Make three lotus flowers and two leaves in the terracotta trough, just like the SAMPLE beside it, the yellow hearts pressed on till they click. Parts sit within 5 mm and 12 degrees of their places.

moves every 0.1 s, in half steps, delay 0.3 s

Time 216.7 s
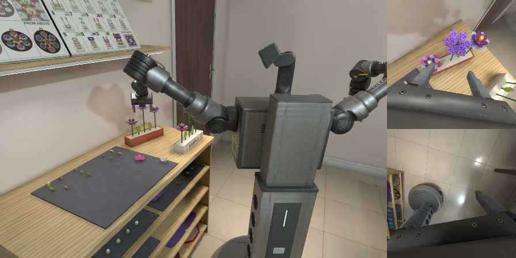C523 R719622567500600500600500499110e728536507 L428615578490583555599502516078e447539480

L505570413493526498500
L503570413494524500497
L503568413494524500500
L503566415496524499497
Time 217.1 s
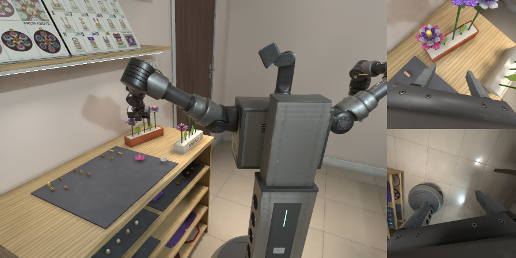C523 R719622567500600500600500499110e728537507 L429630558501586551600502496072e447545466

L504562417496524499500
L502558426496520499500
L502548451496514499500
L501540477
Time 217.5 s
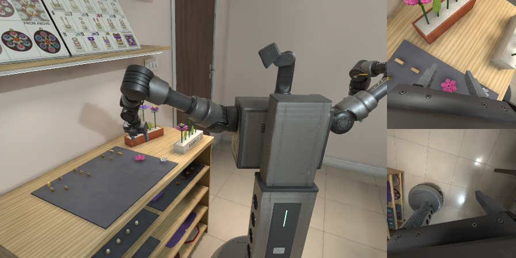C523 R719622567500600500600500499110e728537507 L429644540509587548598501479066e448549459

L501522496
L500508500500500500497
hold
hold
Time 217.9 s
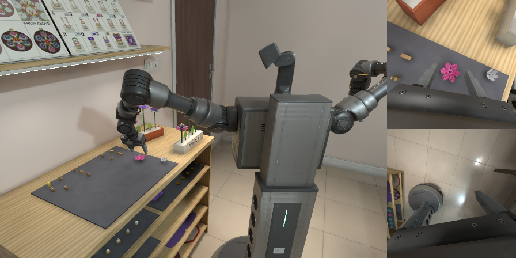C523 R719622567500600500600500499110e728537507 L430653532514588545596500471066e447551458

hold
hold
hold
L499516498
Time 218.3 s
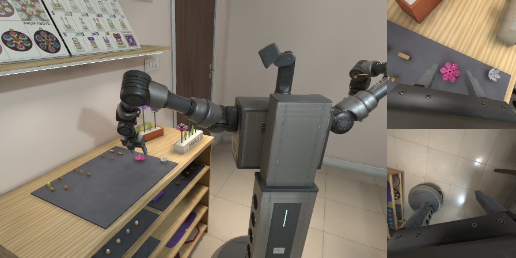C523 R719622567500600500600500499110e728537507 L430654532514588545596500471063e447552458

L499534498500498500500
L500540500
L501536502
L500520500
hold
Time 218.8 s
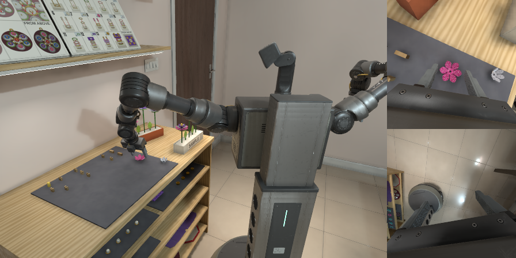C523 R719622567500600500600500499110e728537507 L430658532513588545596500472063e446554458

hold
L500500500500500500497
L500500500500500500496
hold
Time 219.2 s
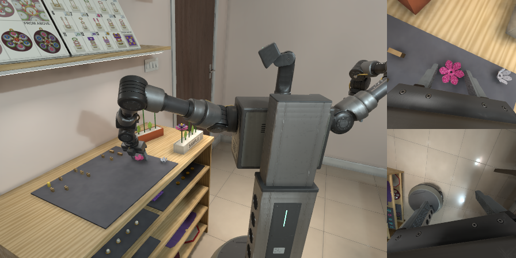C523 R719622567500600500600500499110e728536507 L430662532513588545596500472063e444557459

L500500500500500500497
hold
L500500500500500500497
hold
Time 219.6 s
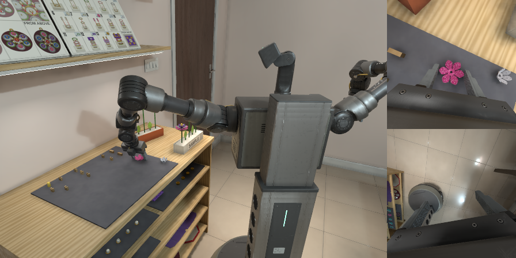C523 R719622567500600500600500499110e728537507 L430662532513588545596500472057e444557459

hold
L500496500500500500497
L500478500
L501456502500498500500
L503436516498490501497
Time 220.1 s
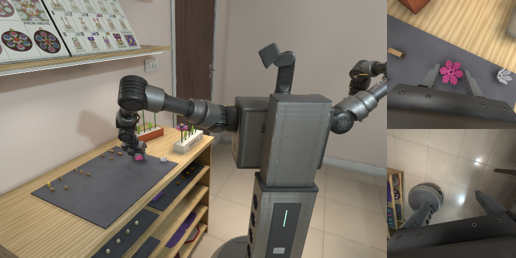C523 R719622567500600500600500499110e728537507 L430662532513588545596500472054e444557460

L505424536498480501500
L508428554498470499500
L507438565498464499497
L509444569498462501500
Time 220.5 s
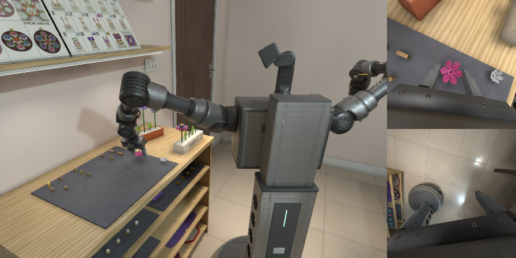C523 R719622567500600500600500499110e728537507 L430654533512588545597500475051e447552458

L507442571498460501500
L509440570500460500497
L509440570500460500500
L509440569500460500500
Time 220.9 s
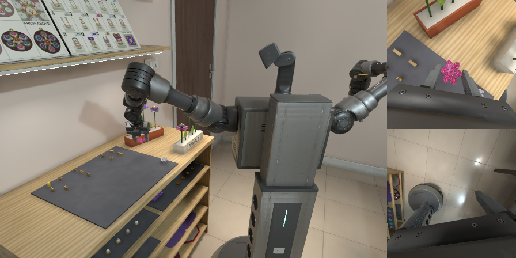C523 R719622567500600500600500499110e728536507 L431641545501589545600500498049e449545463

L507440569500460500500
L509440570500460500497
L509438570502460501500e512470572
L510438568502460501500e511474570
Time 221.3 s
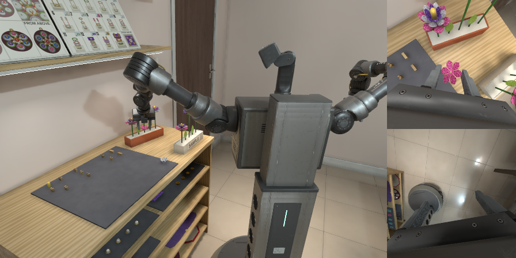C523 R719622567500600500600500499110e728536507 L433627561487590542596500529047e451535477

L508438567502460501500e507484571
L509442562502462501497e508488573
L507450558502466501500e513488569
L500468548502476501500e507494556
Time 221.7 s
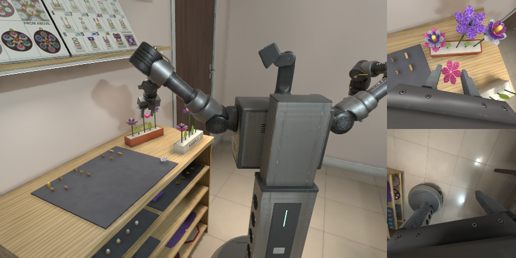C523 R719622567500600500600500499110e728537507 L435616573476589538585500552045e453530489

L492488534502486499500e493508540
L491498517502494499497e489512520
L494502506e494506506
Le498502501
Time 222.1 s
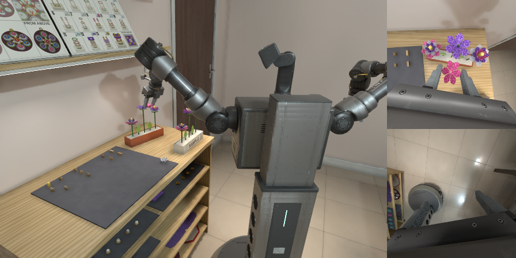C523 R719622567500600500600500499110e728537507 L436606586467588533570500571043e454529504

hold
hold
L500500500500500500497
L496500501500500500496
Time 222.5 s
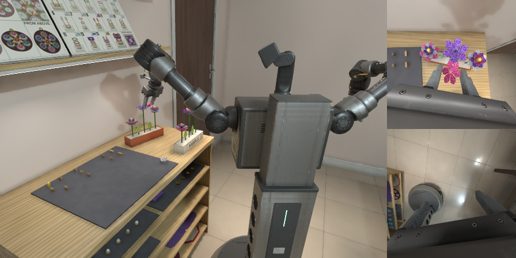C523 R719622567500600500600500499110e728536507 L435606587466588533569500572042e454529505

L484500515500500500508
L471500530500500500508
L460502541
L455504545
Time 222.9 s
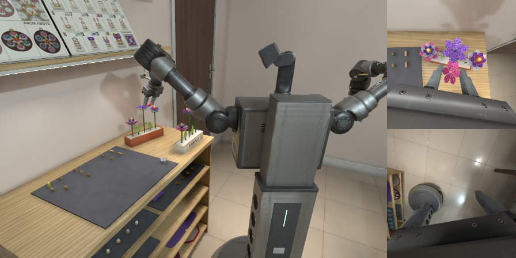C523 R719622567500600500600500499110e728537507 L435606587466588533569500572040e454530505

L464504538
L476502524
L487502512
L495504506
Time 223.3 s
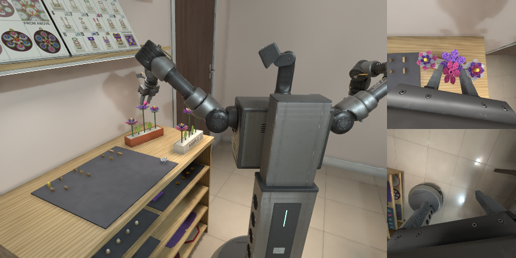C523 R719622567500600500600500499110e728537507 L427607596467589532569500572040e453531514

L499508502
L500508500
hold
hold
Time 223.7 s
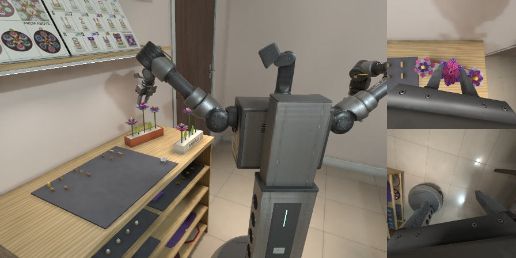C523 R719622567500600500600500499110e728537507 L424607599466588533569500572039e453532516

hold
L500500500
hold
L500504500
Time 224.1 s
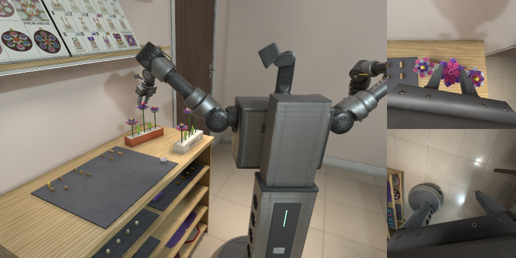C523 R719622567500600500600500499110e728537507 L424608599466588533569500572039e453533516

L500506500500500500525
L500506500
hold
hold
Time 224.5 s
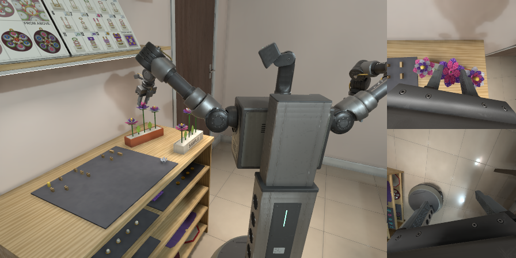C523 R719622567500600500600500499110e728537507 L424609599466588533569500572039e453533516

L503498497
L513490488
L524482476500502500500
L535488456500512500500
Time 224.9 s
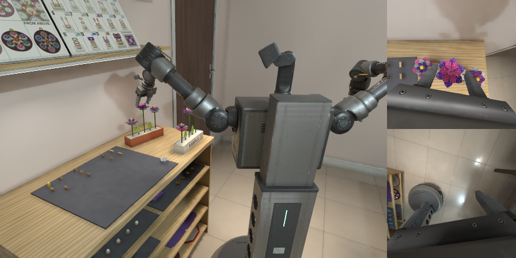C523 R719622567500600500600500499110e728537507 L424609599466588533569500572064e452533516

L538504440502522499497
L534526433505530496500
L526542435505534496500
L522550437505538496497
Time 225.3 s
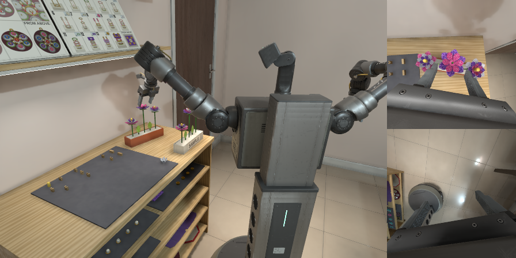C523 R719623567500600500600500499110e728536507 L430607592468588535573500568064e452532510

L523550439506538498500
L527548437506538498497
L528546433506536498500
L528548433506538498497
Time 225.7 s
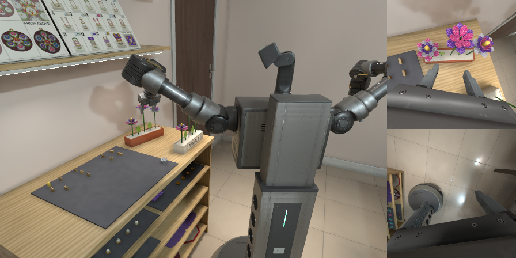C523 R719622567500600500600500499110e728537507 L435616579480587545587495548058e444542490

L526548434508536500500
L526548434508536500500
L528548433508536500497
L529548430510536499500
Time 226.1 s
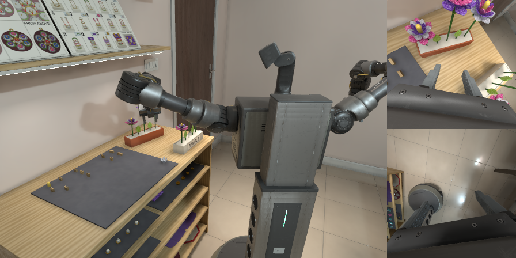C523 R719622567500600500600500498110e728537507 L441627564495584554598493520052e442556466

L529548430511536501497
L531548430511536501500
L533546431511538501500
L538542432511536503500
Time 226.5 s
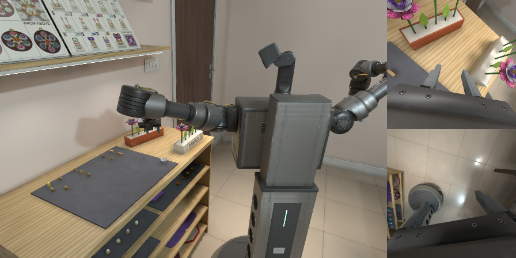C523 R719622567500600500600500499110e728537507 L446635552508581559600492498046e445562453

L542540433511536503500
L548538437511534503500
L546534444512530505500
L534532462507520504500
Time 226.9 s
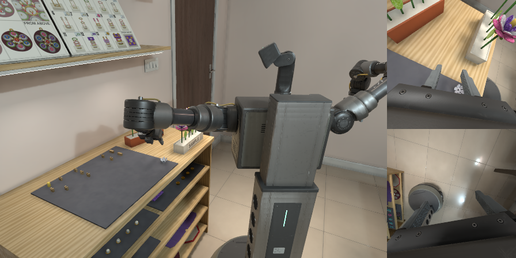C523 R719622567500600500600500499110e728537507 L453644538522576561596495472046e452569439

L519530480502510501500
L506522492500504500500
L499510498500502500500
L500500500
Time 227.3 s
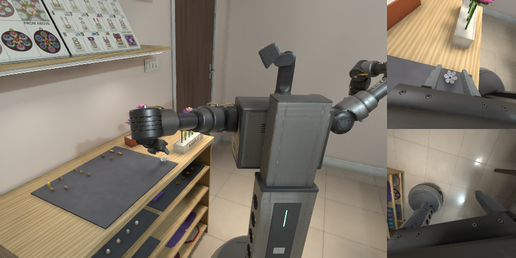C523 R719622567500600500600500499110e728537507 L461651528531572562589500455046e459574430

hold
hold
hold
L500514500
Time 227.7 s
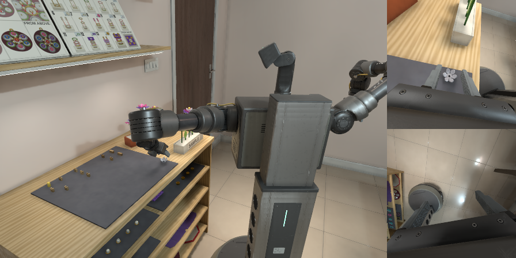C523 R719622567500600500600500499110e728537507 L462653527532572562589500454046e458575430

L499528498
L500532500
L500528500
L500516500
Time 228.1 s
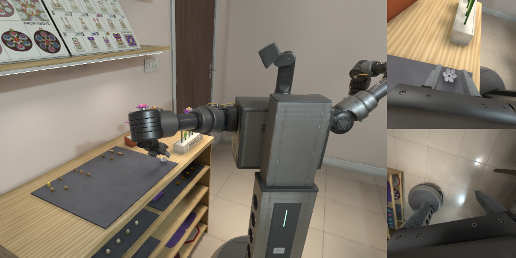C523 R719622567500600500600500499110e728537507 L462655527532572562589500454046e458575430

hold
hold
L500500500500500500497
L500500500500500500496
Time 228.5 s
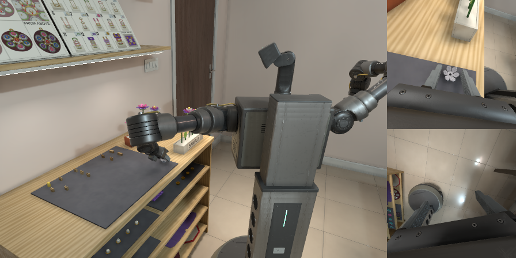C523 R719622567500600500600500499110e728537507 L462660527532572562589500454046e457579431

hold
L500500500500500500497
hold
L500500500500500500497
hold
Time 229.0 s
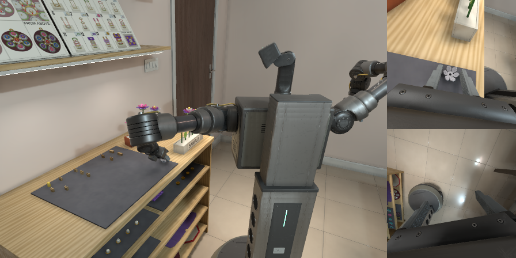C523 R719622567500600500600500499110e728537507 L462660527532572562589500454039e457579431

L500500500500500500497
hold
hold
L500500500500500500497
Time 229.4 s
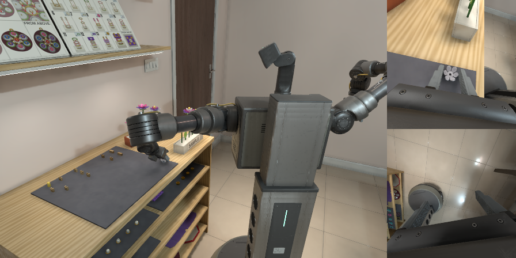C523 R719622567500600500600500499110e728537507 L462660527532572562589500454036e457579431

hold
L500496500
L500480500500500500497
L497460503e511480495
L486442517499494498500
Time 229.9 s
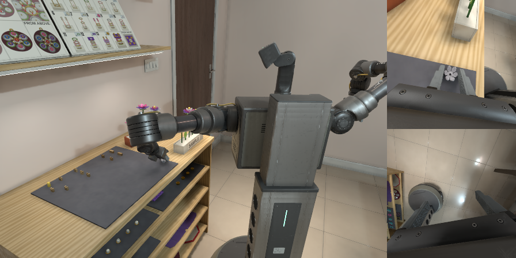C523 R719622567500600500600500499110e728537507 L462660527532572562589500454033e457579431

L473432534498488499497
L459436557498482499500
L451444574497478497500
L450446582498474499500
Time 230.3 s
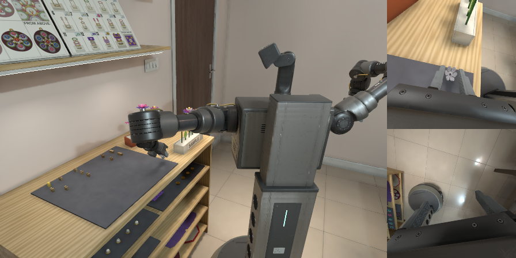C523 R719622567500600500600500499110e728537507 L461652528531572562589500455031e458575430

L454440581498470501497
L458436580499470502500
L460434579501470502500
L461434579501470502500
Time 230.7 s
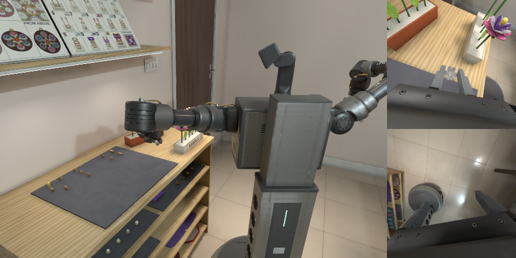C523 R719622567500600500600500499110e728537507 L452640542523573564595497469029e452569439

L460434579501470502497
L461434579501472502500e471478568
L461434579502470501500
L461432577502470501500
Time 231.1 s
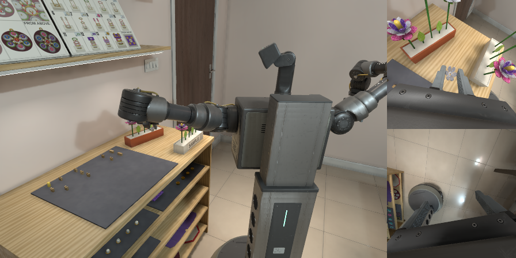C523 R719622567500600500600500499110e728537507 L443627558508574567599498490027e446563450

L459434577502470501500
L460440575502472501500
L465450569503476503500
L473472554503484503500
